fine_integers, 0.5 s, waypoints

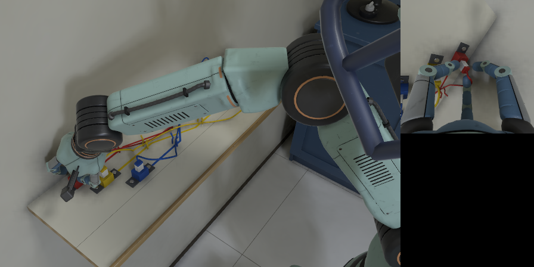R 606 222 51, 53 -5 -84, 84 -6 54, 28, tips 0 -25 146, 17 10 145, -19 10 145. Base. Camera 66 558 728, 39 -60 -70, -84 -55 0
60606,22220,5098,19619,18166,5173,2781,0,-2475,14649,1706,1029,14507,-1856,992,14526,0,0,0

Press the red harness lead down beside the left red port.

60569,22219,5537,19633,18181,5157,3759,0,-2657,14645,2277,1291,14704,-2305,1364,14662,17,1,-2
